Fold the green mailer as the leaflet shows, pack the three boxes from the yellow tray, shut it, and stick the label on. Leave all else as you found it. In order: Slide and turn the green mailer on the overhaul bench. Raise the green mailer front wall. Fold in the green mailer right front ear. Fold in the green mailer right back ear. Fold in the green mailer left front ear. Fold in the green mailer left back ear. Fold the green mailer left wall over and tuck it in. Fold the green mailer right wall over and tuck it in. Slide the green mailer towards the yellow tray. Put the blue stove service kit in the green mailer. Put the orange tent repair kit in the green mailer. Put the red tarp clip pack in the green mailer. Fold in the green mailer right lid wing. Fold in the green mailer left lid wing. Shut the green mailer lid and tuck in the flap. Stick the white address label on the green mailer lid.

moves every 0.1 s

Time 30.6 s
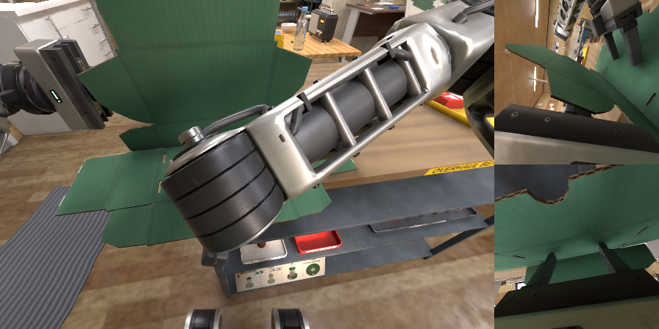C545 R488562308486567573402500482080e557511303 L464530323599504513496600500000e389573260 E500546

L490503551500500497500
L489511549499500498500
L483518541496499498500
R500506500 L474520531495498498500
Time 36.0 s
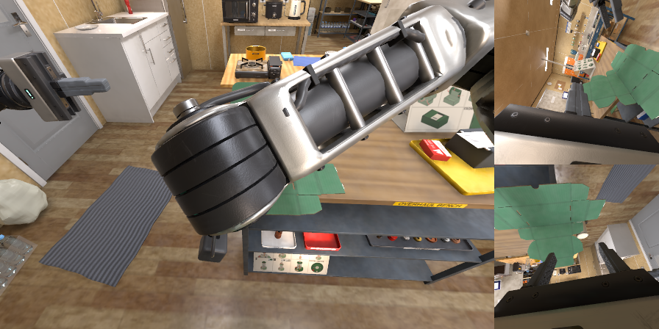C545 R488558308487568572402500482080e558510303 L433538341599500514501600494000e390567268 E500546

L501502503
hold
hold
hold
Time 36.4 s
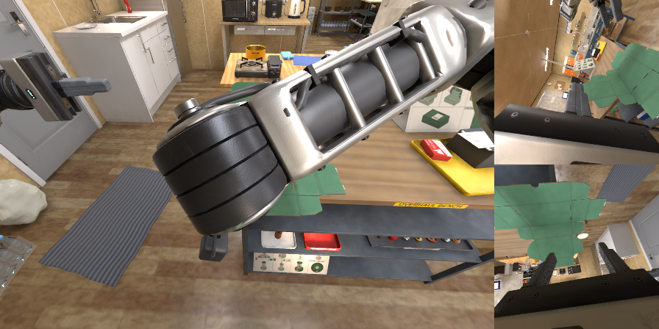C545 R488558308486568572402500482080e558510303 L433539341599500514501600493000e390567268 E500546

hold
hold
R504519501498500500500 L518515503499502509500
R507539502497501500460 L536531506498504519540
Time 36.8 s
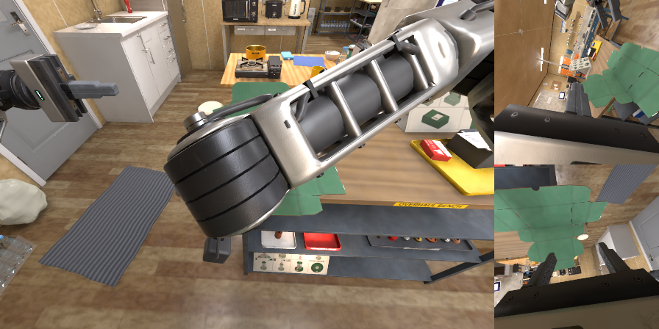C545 R489564309487569571402500482080e559511303 L438543342599509512492599493000e391567269 E500546

R511548502496501500460 L544538508498506524540
R511547501495501501460e508525503 L542537508499506525540
R513546499495502501460e509524502 L540537508500505526540
R515546498496502501468e509526501 L540537508500504526538
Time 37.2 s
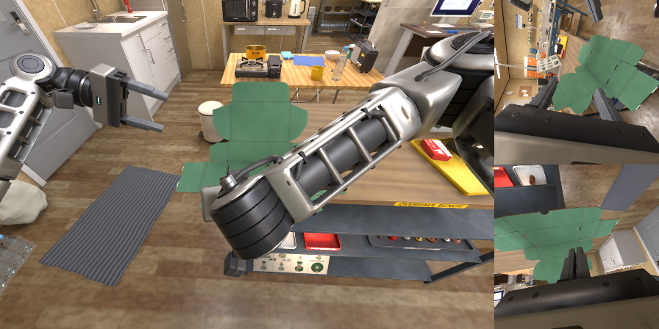C546 R494584309488574567401498484000e562523305 L456559345589545504455589494080e395564276 E500546

R517545496496502502500e513527500 L540536507501504526500
R519544496496503502500e514526498 L540535507502504526500
R521542495497504503500e517526497 L540535506502503525500
R522541495499505504500e519527496 L539534505503503524500
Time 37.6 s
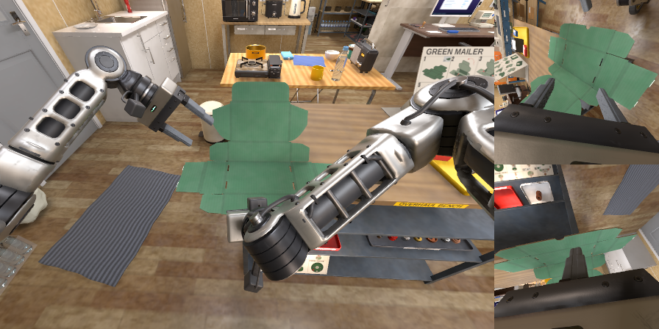C546 R502602307488576564401493490000e568534304 L473575347567575501425567499080e404561286 E500546

R524539496501505506500e520527493 L539534505504502523500
R526538499502506507500e523525491 L539534504504501522500
R529535505504506507500e533529485 L539533503504501521500
R531531511505506508500e544534475 L539533503504500521500
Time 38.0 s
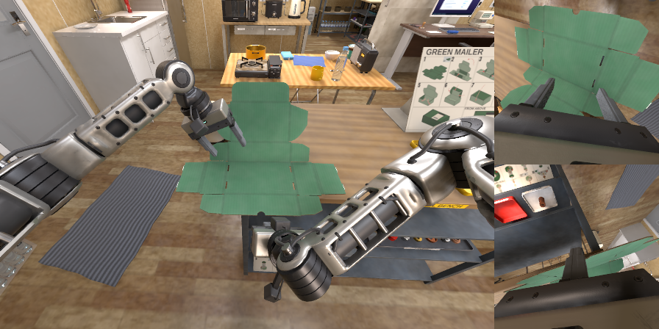C546 R514618308486572568401483498000e578546300 L490589349539592505408539504080e418559295 E500546

R534525517507506509500e553534465 L538534503504499522500
R534518520508506508500e547524465 L537534502505499522500
R522509514 L535535502505498521500
R507502506502501502500 L532535502505498520500
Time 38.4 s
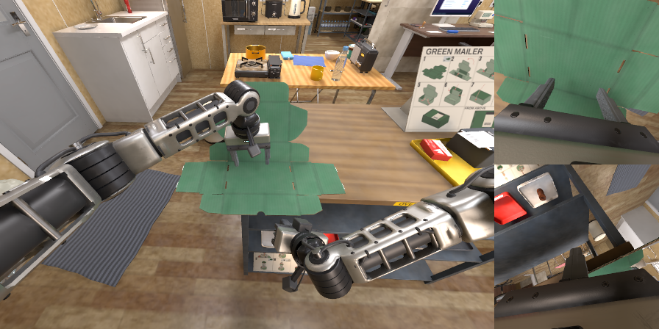C545 R525625314485565575403475502000e595556287 L505604350508599512400508503080e440557301 E500546

L519532501503498513500
L507526500
R500496505 L499521500
R500492509 L500515500
